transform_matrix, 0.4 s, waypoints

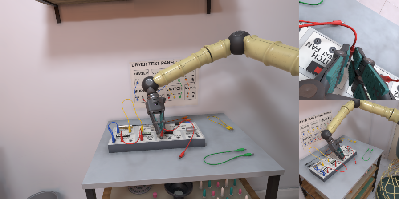R 719 -21 87, -49 29 -82, 51 86 0, 10. Camera 176 597 499, 66 -68 -30, -73 -68 -6
matrix: -0.707 0.509 -0.490 0.719 0.416 0.861 0.293 -0.021 0.571 0.003 -0.821 0.087; gripper: 0.010

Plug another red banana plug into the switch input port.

matrix: -0.713 0.500 -0.492 0.715 0.410 0.866 0.286 -0.019 0.569 0.002 -0.822 0.081; gripper: 0.000
